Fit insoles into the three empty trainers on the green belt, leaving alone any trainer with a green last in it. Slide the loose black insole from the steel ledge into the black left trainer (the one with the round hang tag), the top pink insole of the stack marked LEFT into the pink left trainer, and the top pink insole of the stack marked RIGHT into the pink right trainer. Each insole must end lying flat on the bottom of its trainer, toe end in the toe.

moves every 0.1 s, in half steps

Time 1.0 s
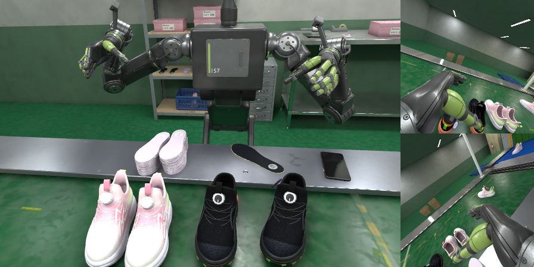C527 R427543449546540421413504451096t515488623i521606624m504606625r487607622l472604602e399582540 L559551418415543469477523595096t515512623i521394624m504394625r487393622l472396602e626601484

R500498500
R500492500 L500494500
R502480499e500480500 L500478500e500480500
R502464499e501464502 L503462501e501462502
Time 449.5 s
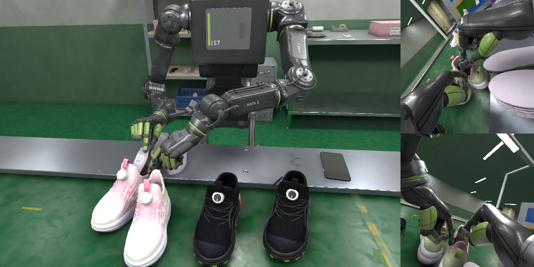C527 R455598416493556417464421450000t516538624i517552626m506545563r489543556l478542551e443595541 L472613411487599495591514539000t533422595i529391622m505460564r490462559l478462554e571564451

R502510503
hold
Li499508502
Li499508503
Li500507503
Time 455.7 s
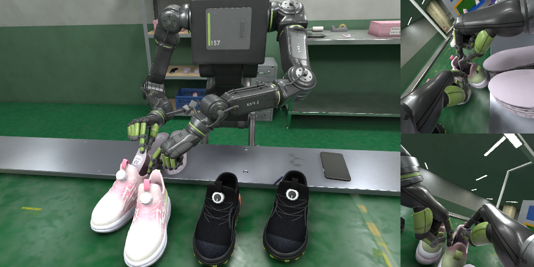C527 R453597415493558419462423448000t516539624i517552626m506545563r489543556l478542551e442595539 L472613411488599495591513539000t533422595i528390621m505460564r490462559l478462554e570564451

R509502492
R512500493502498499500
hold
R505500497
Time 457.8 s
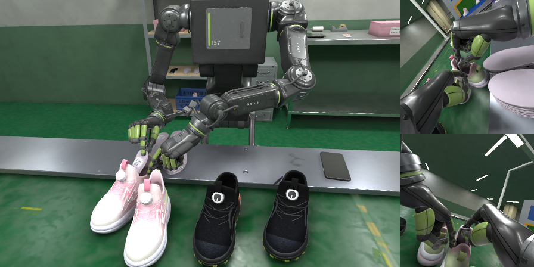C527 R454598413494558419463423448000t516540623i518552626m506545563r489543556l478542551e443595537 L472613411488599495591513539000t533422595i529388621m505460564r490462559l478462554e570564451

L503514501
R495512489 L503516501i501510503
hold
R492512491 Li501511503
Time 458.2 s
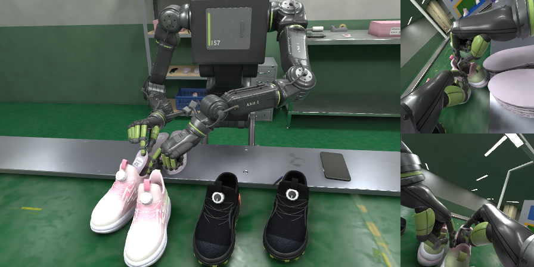C527 R454598412494558419463423448000t516540623i518552626m506545563r489543556l478542551e443595537 L472613411488599495591513539000t533422595i529388621m505460564r490462559l478462554e570564451

R489512493
R487512494 Li501512503
R485512495
R482512495
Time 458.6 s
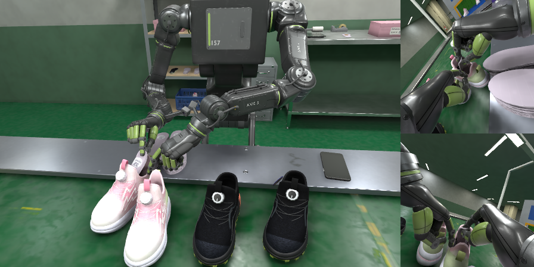C527 R452598413495558419463423448000t516540623i518552626m506545563r489543556l478542551e442595538 L472613411488599495591513539000t533422595i529388620m505460564r490462559l478462554e570564451

R481512496 Li500512504
R485508498
R486506500 L505516504i499513504
R487506499
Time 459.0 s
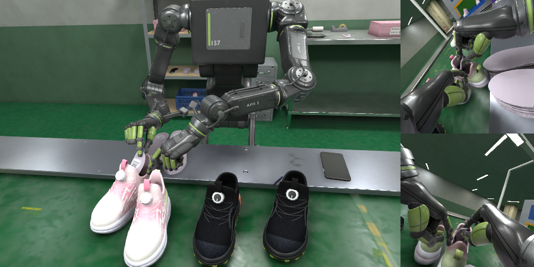C527 R451599413495558419463424447000t516540623i518552626m506545563r489543556l478542551e441594538 L472613411487599495591514539000t533422595i529388620m505460564r490462559l478462554e570564451

Li499514505
hold
Li499515505
hold
R491506494 L504516502
R492506491
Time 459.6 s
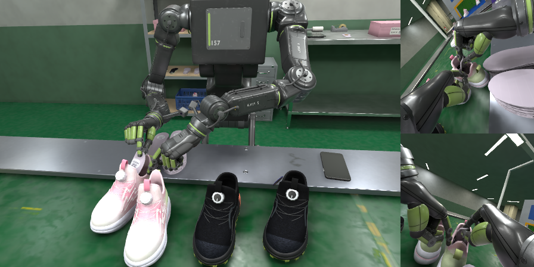C527 R451599413495558419463424447000t516540623i518552626m506545563r489543556l478542551e441594538 L472613411487599495591514539000t533422595i529388621m505460564r490462559l478462554e570564451

R494506490 Li499516504
R494508490
R494510487
R494510487 Li499517505
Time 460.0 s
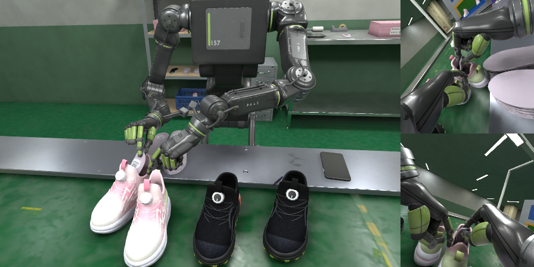C527 R451598412495558419463423448000t516540623i518552626m506545563r489543556l478542551e442595537 L472613411487599495591514539000t533422595i529389621m505460564r490462559l478462554e570564451

R493510485t504520491i503477489
R495512484
R495512484t501520492i503476489
R494514483 Li500518505
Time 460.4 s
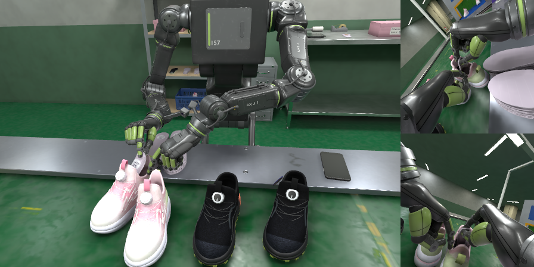C527 R452598411495558419463423448000t516540623i517553626m506545563r489543556l478542551e442595536 L472613411487599495591514539000t533422595i528389621m505460564r490462559l478462554e570564451

R491514486e495498489
R488516489
R485518491
R483518492
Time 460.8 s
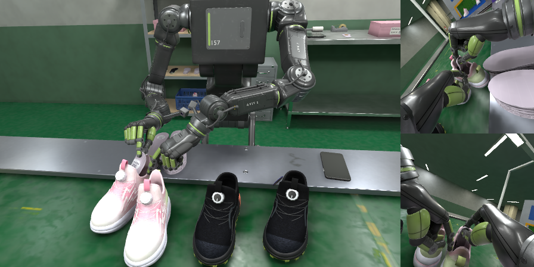C527 R451597410495558418463423448000t516542623i517554626m506545563r489543556l478542551e441594535 L472613411487599495591514539000t533422595i529389621m505460564r490462559l478462554e570564451

R483518492 Li500519504
R480518491
R479518492
R477518493 L506518501i500520505
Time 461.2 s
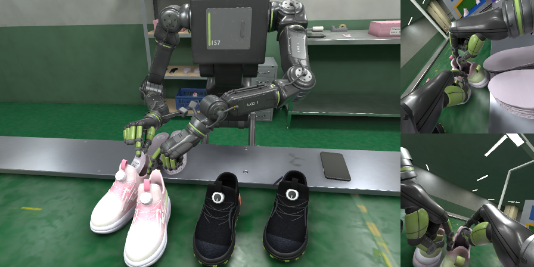C527 R451597410496558418463423448000t516541623i517554626m506545563r489543556l478542551e440594535 L472613411487599495591514539000t533422595i529388620m505460564r490462559l478462554e570564451

Li500521505
hold
hold
R488518496 Li499522505
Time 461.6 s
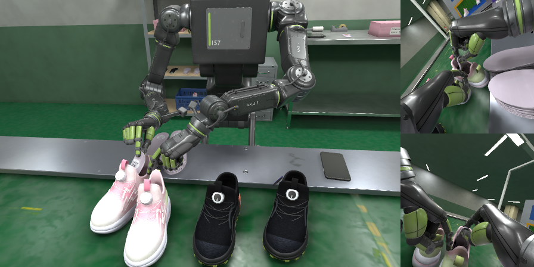C527 R451597410496558418463423448000t517541623i518553626m506545563r489543556l478542551e440594536 L472613411487599495591514539000t533422595i529388620m505460564r490462559l478462554e570564451

R496516500
R502512503
R508510505 Li499522505
R512508500 Li499522505
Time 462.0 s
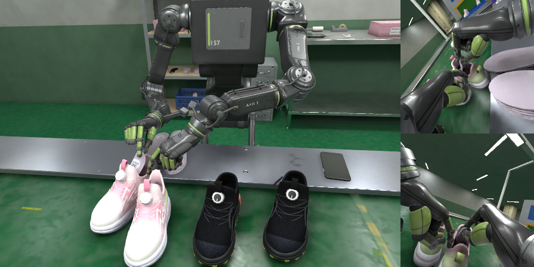C527 R451598412494558419463423448000t515542623i517554626m506545563r489543556l478542551e441595537 L472613411487599495591514539000t533422595i529391621m505460564r490462559l478462554e570564451

R513508494
R514506491 L508518505i498521505
R515504490t504519491 Li498520505
hold
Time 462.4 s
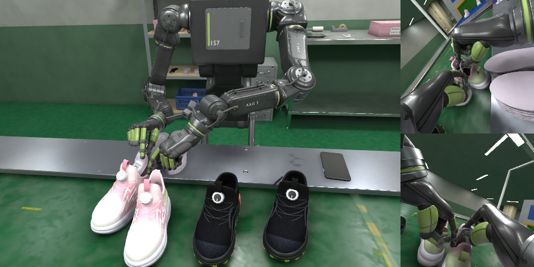C527 R454599410494558419462424448000t514541623i517553626m506545563r489543556l478542551e444596535 L471612410486599495591515539000t533422595i528394623m505460564r490462559l478462554e570564451

L509520506i500516504
L509518506i500516503
R502502499
hold
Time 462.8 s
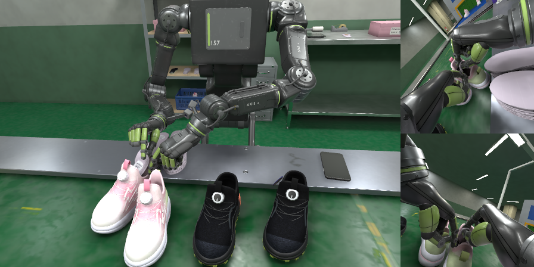C527 R454599410494558419462424448000t514541623i517553626m506545563r489543556l478542551e444596535 L472612410487599495591514539000t533422595i528394623m505460564r490462559l478462554e570564451

R501504497 Li501515503
R500504496t505520492 L507516507i501514503
R497506495 Li501514503
R496506493 Li502513503
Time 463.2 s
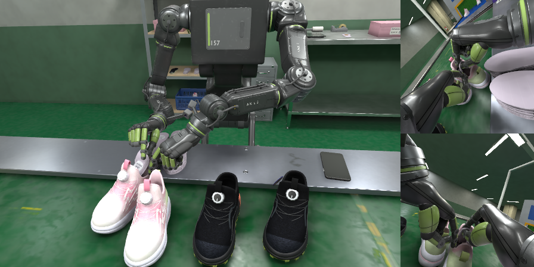C527 R454599410494558419462423448000t514541623i517553626m506545563r489543556l478542551e444596535 L472612410487599495591514540000t533422595i528393623m505460564r490462559l478462554e570564451

R496508493 Li502513503
R495510492 Li502512503
R494510490
R494510490 Li502512503
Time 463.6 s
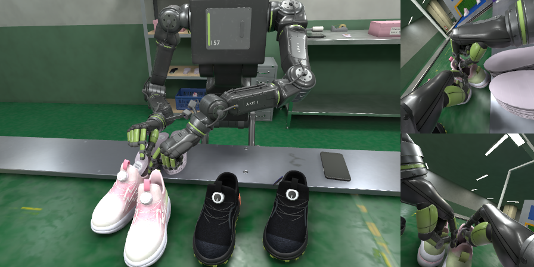C527 R453599410494558419463423448000t514541623i517553626m506545563r489543556l478542551e444596535 L472613411488599495591513540000t533422595i528392622m505460564r490462559l478462554e570564451

R495510489
R494512487 Li503512503
hold
Rt507520492i504476489 L505516504
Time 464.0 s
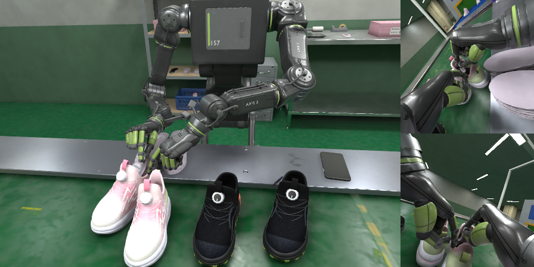C527 R452601408494559419462424447000t514541623i517553626m506545563r489543556l478542551e444596534 L472613411488599495591513540000t533422595i530391622m505460564r490462559l478462554e570564451

Li500512503
L508514505
Li499512503
R496496500 Li499512503
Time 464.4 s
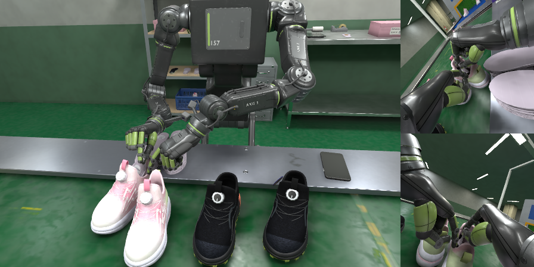C527 R452601408494559419462424447000t514541623i516553626m506545563r489543556l478542551e444596534 L472613410487599495591513539000t533422595i531391621m505460564r490462559l478462554e570564451

R492492503 Li498512503
R492490505
R488488507t504516494i503482493
R489486505t501506498i501494498 Li497512504
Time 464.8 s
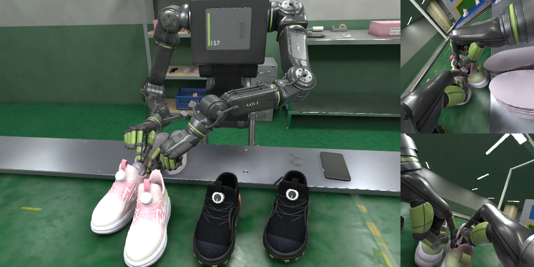C527 R451600409495559420462424447000t516540624i517553626m506545563r489543556l478542551e442595534 L472613410487599495591513539000t533422595i532390621m505460564r490462559l478462554e570564451

R493484504t499499500i499501500 Li496513504
R499478506500500500500t498497500i497503500
R501476509503500498500t498496500i498505500 Li495513504
R506476510505500497500t499493500i498510499m500500502r500498504l501498503
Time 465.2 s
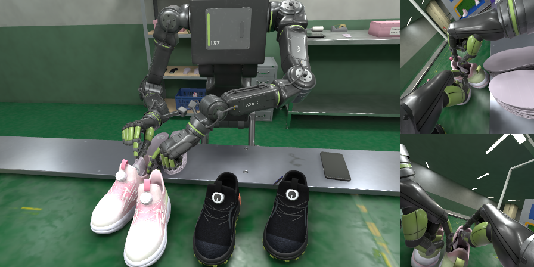C527 R450597410495560420462425446000t515536624i516556626m506545563r489543556l478542551e439594534 L472613411487599495591513539000t533422595i529390621m505460564r490462559l478462554e570564451

R509480511505500497500t500494500i499507499m500499507r500499503l501497504e479492497
R509480511505500497500t500498500i499504499m500499505r500498507l500499504e482492497 L508514502
R508482509504500495500m500498505r500499504l500499502e486494497
R506488506i500499500m500499504l500500502
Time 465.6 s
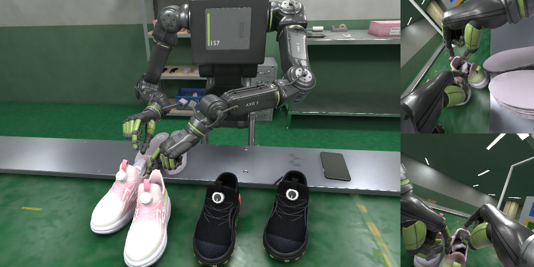C527 R452593412497563422459428443006t515532624i515562625m507543569r490540562l478540555e436592534 L472613411487599495591514538000t533422595i528391621m505460564r490462559l478462554e570564451

Rm500499504r500500502
Rl501500502
Rm500501502r500500502
Rr500500502l500500502 L508512502
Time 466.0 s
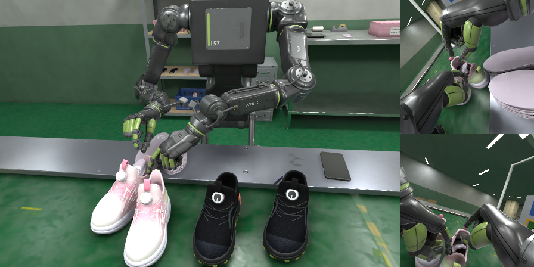C527 R452593412497563423459428443005t515532624i515562625m507543573r490540564l479540557e435592534 L472613411487599495591514538000t533422595i528391621m505460564r490462559l478462554e570564451

R501492502r500500502l500500502 L508506502502500492500
R501486502m500501501 L510500501
R503482501 L511496503502500492500
R503482501 L509492504502498492500i500509503
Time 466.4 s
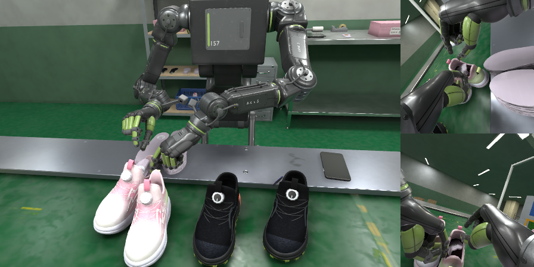C527 R452590412497563423459429443005t515532624i515562625m507544574r490540566l478540559e435592533 L473612410490599496592511539000t533422595i526396623m505460564r490462559l478462554e571563450

R501482502 L507488503502498492500
R501482502 L508482502i501506502
R501482502 L517460497500500500500i501504501
R503482501501500502500 L526438493496500505500i501501500
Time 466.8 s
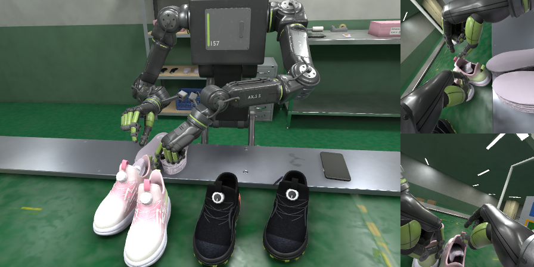C527 R451587412497563423459429443005t515532624i515561625m507544574r490540566l478540559e433591532 L476605410492600496591509540000t533422595i527402625m505460564r490462559l478462554e572561449

R499488491505502504500 L530426491495498508500i501490497
R493492481509504506500 L534428490496498509500i501489496
R490494476510504505500 L557442493497498507500i501491497
R490494476511504507500 L582458495497498507500e583486500
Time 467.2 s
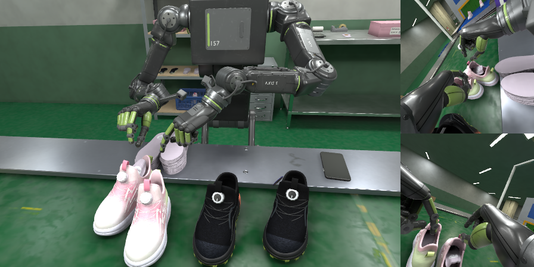C527 R450586407493568427461431439005t515532624i515561625m507544574r490540566l478540559e432590527 L485592408486599492590516541000t533422595i529391622m505460564r490462559l478462554e583557447

R491494478510504508500 L595466497497498507500
R491494478509504506500e488488463 L596466499497498507500
R490494476510504505500 L593466498499498506500
R490494476511504507500 L593466498499498506500
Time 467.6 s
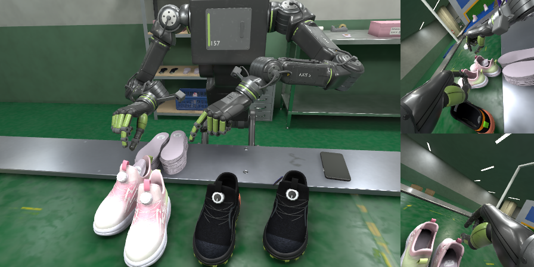C527 R447585402487573433462434435005t515532624i515561625m507544574r490540566l478540559e429588518 L506585407482598490588521542000t533422595i529390622m505460564r490462559l478462554e603555450

R490496476510502508500 L593468498498500504500
R490494476509502506500 L593468498498500504500
R488494477510504505500 L592466496497498507500
R491494478510504505500 L593466498497498507500
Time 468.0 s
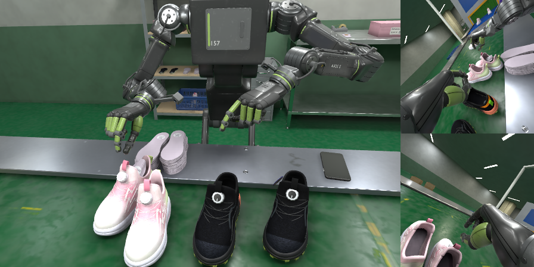C527 R444585397482577439464437431005t515532624i515561625m507544574r490540566l478540559e429586511 L526578406477597487587526542000t533422595i529390622m505460564r490462559l478462554e621551458

R491494478510504508500 L593466498499498506500
R488494477510504508500 L593466498499498506500
R488494477510504505500 L592466496496498505500e560466547
R489494479510504505500 L583470497496498505500
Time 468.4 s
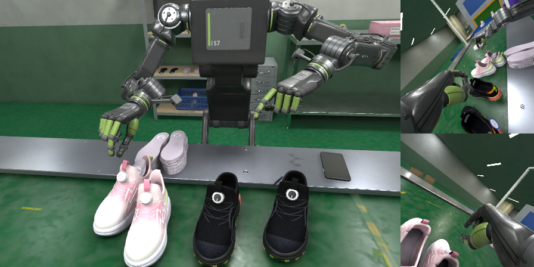C527 R442584391476581446465441427005t515532624i515561625m507544574r490540566l478540559e430583504 L546571405474595485585531543000t533422595i529390622m505460564r490462559l478462554e636545468

R494496487 L552480500
hold
hold
R497498502
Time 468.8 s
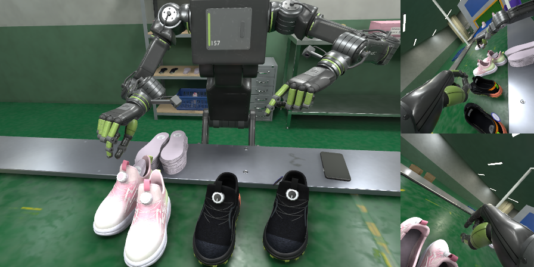C527 R441584390475581448465442427005t515532624i515561625m507544574r490540566l478540559e431582501 L550570405473595485585531543000t533422595i529390622m505460564r490462559l478462554e640543472

hold
hold
R498498504
hold
hold
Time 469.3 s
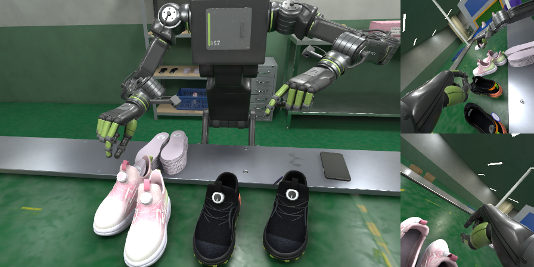C527 R441584390475581447465442427005t515532624i515561625m507544574r490540566l478540559e430582501 L550570405473595485585531543000t533422595i529390622m505460564r490462559l478462554e640543472

hold
Rt500498501i500504501m499500501
Rt500483503i500516501m499503510r500501504l501499501
Rt499462500i500545495m497527535r499507527l501498514
Rt499446489i500558484m497564538r495545548l497519541
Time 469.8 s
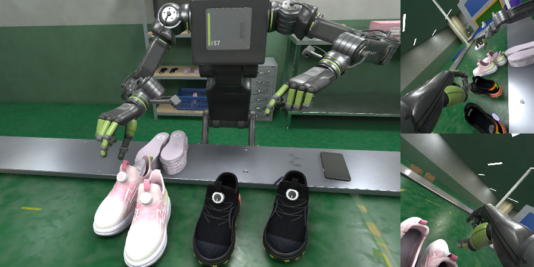C527 R441584390475581447465442427051t514507627i515591625m505555599r490542583l479537568e430582501 L550570405473595485585531543000t533422595i529390622m505460564r490462559l478462554e640543472

Rt498450482i505549482m497579522r495579537l492562540
Rt501467482i506526486m500557501r496579512l488584510
Rt502484488i505510493m501526494r502544494l493564487
Rm501511495r503515493l499527483
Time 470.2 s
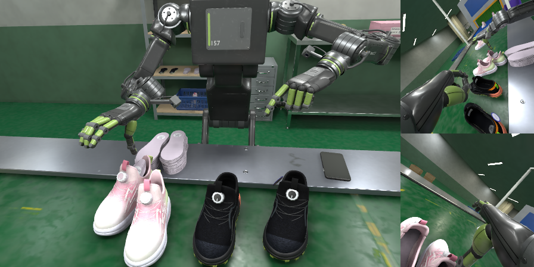C527 R441584390475581447465442427096t515464607i521629608m503625611r486624609l468619590e430582501 L550570405473595485585531543000t533422595i529390622m505460564r490462559l478462554e640543472

Rr503508495l501509491
R499508503498500501500r501507496l501505494
R501526502497498502500
R503538501495496503500
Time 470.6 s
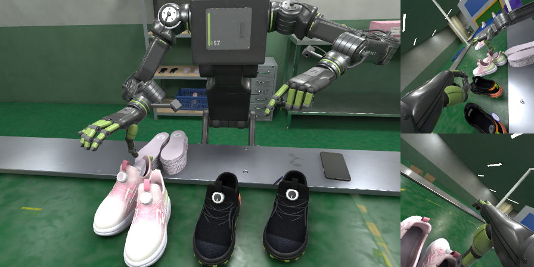C527 R441588390474580446466440427096t516464606i521629607m504631608r487631605l469625583e431583502 L550570405473595485585531543000t533422595i529390622m505460564r490462559l478462554e640543472

R503542501495496503500
R501530502e502506511
R501514502e498500504
hold
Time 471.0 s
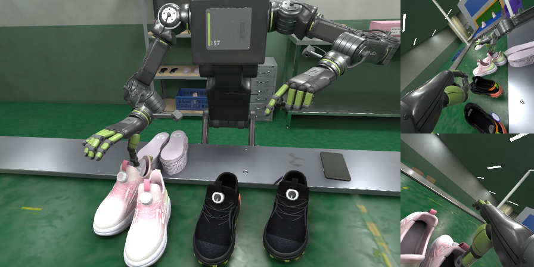C527 R441593390474579444468439428096t516464606i521629607m504631608r487631605l469625583e432585505 L550570405473595485585531543000t533422595i529390622m505460564r490462559l478462554e640543472

hold
R499498503
R499500503
R499506503
R499508503
R499508503
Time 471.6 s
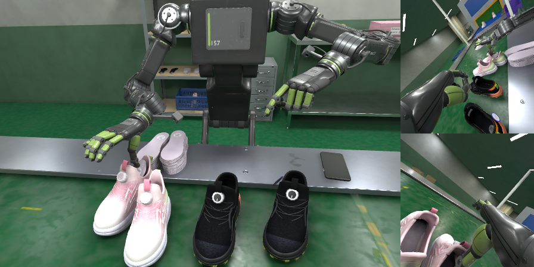C527 R441595390474579444468439428096t516464606i521629607m504631608r487631605l469625583e432585505 L550570405473595485585531543000t533422595i529390622m505460564r490462559l478462554e640543472

R499508503
R499508503
R499508503
R499510503
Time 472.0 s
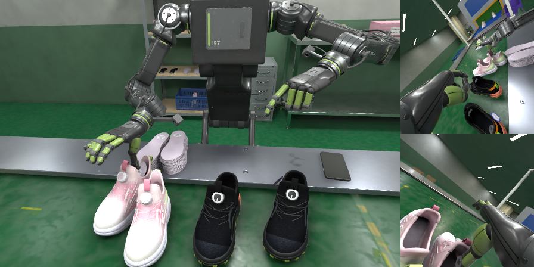C527 R441597390474579444468439428096t515464606i521629607m504631608r487631605l469625583e432586506 L550570405473595485585531543000t533422595i529390622m505460564r490462559l478462554e640543472

R499510503
R499510503
R499510503
R499508503
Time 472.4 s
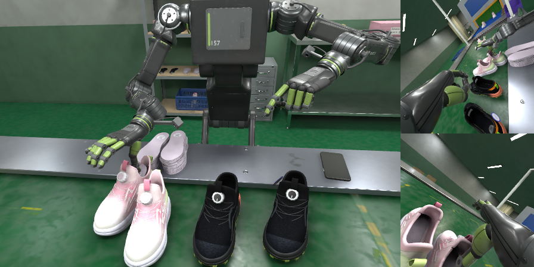C527 R442599390474579444468439428096t515463606i521629607m504631608r487631605l469625583e433586507 L550570405473595485585531543000t533422595i529390622m505460564r490462559l478462554e640543472

R499510503
R498514504
R498518504
R498494501t499500500
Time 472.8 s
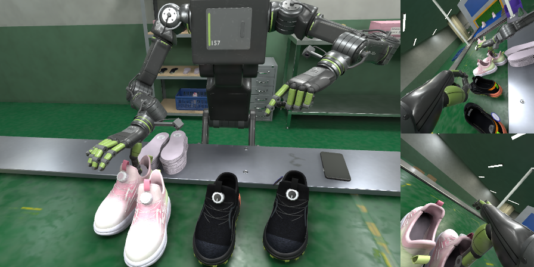C527 R442600390475580445467439427096t517464606i521629607m504631608r487631605l469625583e434587507 L551570405473595485585531543000t533422595i529390622m505460564r490462559l478462554e640543472

hold
hold
hold
hold
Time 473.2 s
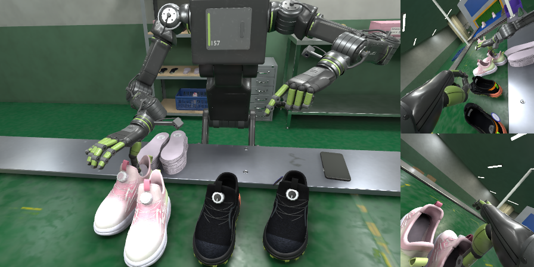C527 R442599390474579444468439428096t515464606i521629607m504631608r487631605l469625583e433586507 L550570405473595485585531543000t533422595i529390622m505460564r490462559l478462554e640543472

hold
R497500502
R498504504
R498508504
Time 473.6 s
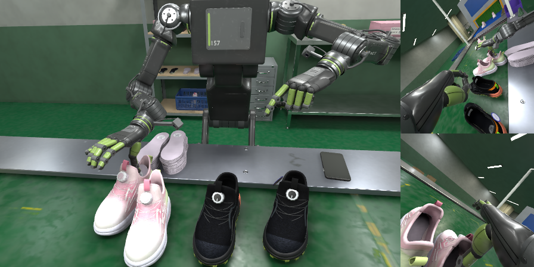C527 R441600390474579444468439428096t515464606i521629607m504631608r487631605l469625583e433587507 L550570405473595485585531543000t533422595i529390622m505460564r490462559l478462554e640543472

R499508503
R499508503
R499510503497500499500
R499510503
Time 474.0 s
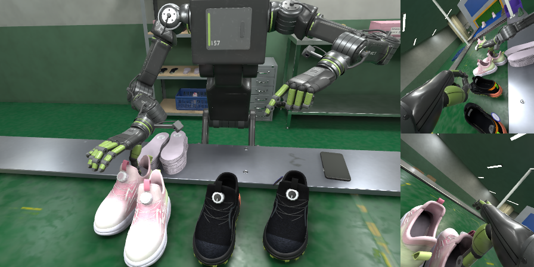C527 R441602391474579444468438428096t515464606i521629607m504631608r487631605l469625583e434587508 L551570405473595485585531543000t533422595i529390622m505460564r490462559l478462554e640543472

R499510503
R499510503
R499510503
R498508504
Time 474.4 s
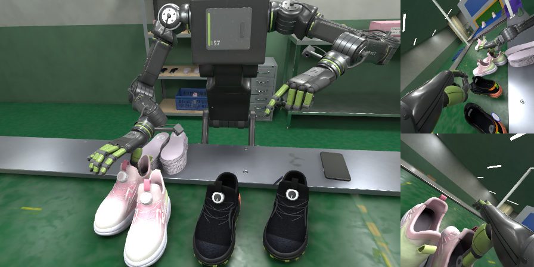C527 R441605391475578443468438429096t515464606i521629607m504631608r487631605l469625583e435588508 L550570405473595485585531543000t533422595i529390622m505460564r490462559l478462554e640543472

R498508504
R498510504t500499500
R498512504
R498514504t500499499
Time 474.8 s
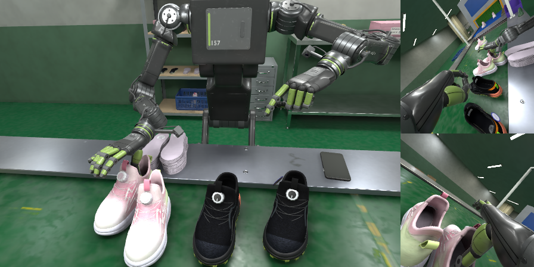C527 R441607391475579444467438428096t515464607i521629607m504631608r487631605l469625583e435588509 L551570405473595485585531543000t533422595i529390622m505460564r490462559l478462554e640543472

R499512503t498499499
R499514506
R499516506t500499499
R496516505t499499499
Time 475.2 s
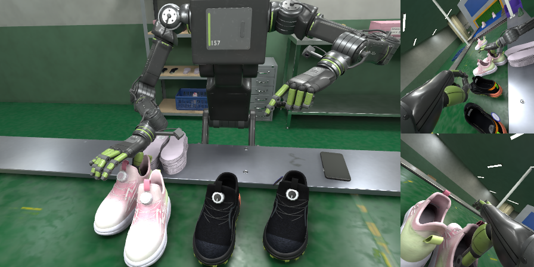C527 R442608391475579444467438428096t515464607i521629607m504631608r487631605l469625583e436589509 L551570405473595485585531543000t533422595i529390622m505460564r490462559l478462554e640543472

R496516505
R496516505t500498498
hold
hold
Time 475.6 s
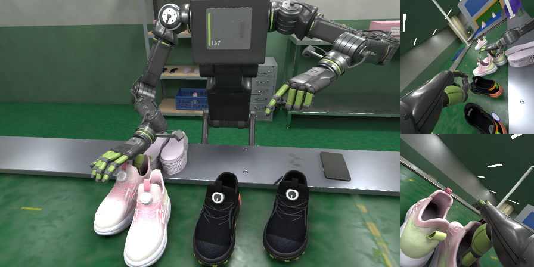C527 R442610391475579444467439428096t515464606i521629607m504631608r487631605l469625583e437589509 L551570405473595485585531543000t533422595i529390622m505460564r490462559l478462554e640543472

hold
hold
R496498505
R496486505
R497478502
